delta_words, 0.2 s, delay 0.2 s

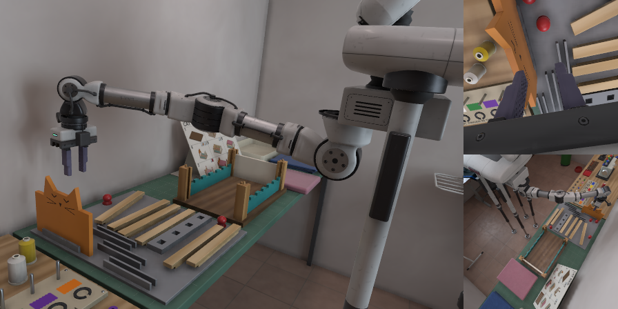R -406 339 890, 0 100 0, 49 0 87, 36. Base. Camera 1318, 3 27 96, 99 -10 0

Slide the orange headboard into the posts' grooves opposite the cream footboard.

R right 0 tipaway 0 B499540500
